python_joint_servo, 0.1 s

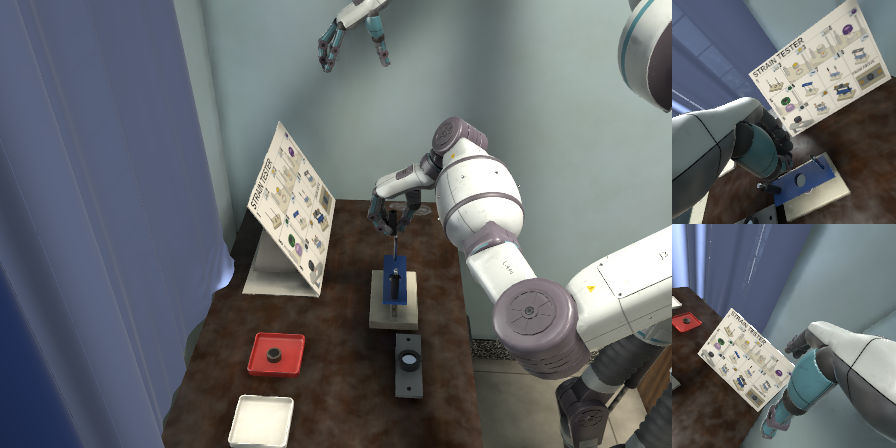R joints -4 146 -36 109 33 17 101, 529 -626 469, 0 0 -100, 100 0 0, 119, tips 21 -14 152, 30 130 154, 6 130 155. L joints 66 1 -84 102 20 -94 77, 504 -305 210, 2 0 -100, -97 25 -2, 6, tips 22 -45 153, 34 -71 154, 9 -71 154. Torso joints 560. Base. Camera 786 710 976, -12 -80 -59, -99 16 -2
right.servo_j([-0.065, 2.550, -0.630, 1.896, 0.577, 0.293, 1.758])
right.gripper.move(0.119)
right.move_thumb(0.021, -0.014, 0.152)
right.move_index(0.030, 0.130, 0.154)
right.move_middle(0.006, 0.130, 0.155)
left.servo_j([1.147, 0.014, -1.469, 1.788, 0.355, -1.644, 1.347])
left.gripper.move(0.006)
left.move_thumb(0.022, -0.045, 0.153)
left.move_index(0.034, -0.071, 0.154)
left.move_middle(0.009, -0.071, 0.154)
torso.move(0.560)
base.move(0.000, 0.000, 0.000)

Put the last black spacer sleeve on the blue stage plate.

right.servo_j([-0.064, 2.550, -0.629, 1.897, 0.577, 0.292, 1.759])
left.servo_j([1.152, -0.030, -1.487, 1.766, 0.353, -1.656, 1.372])
left.gripper.move(0.000)
left.move_thumb(0.023, -0.057, 0.149)
left.move_index(0.032, -0.066, 0.152)
left.move_middle(0.008, -0.065, 0.152)
